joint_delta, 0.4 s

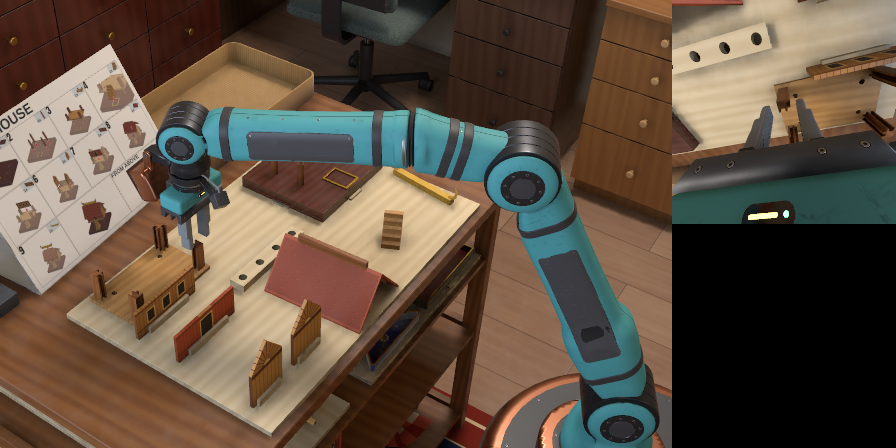R joints -27 22 73 0 86 27, 778 370 957, 0 0 -100, 0 100 0, 34. Base. Camera -159 1347 2116, 42 -64 -64, -83 -56 2

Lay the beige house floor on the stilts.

R503502529506471497501 B500500500
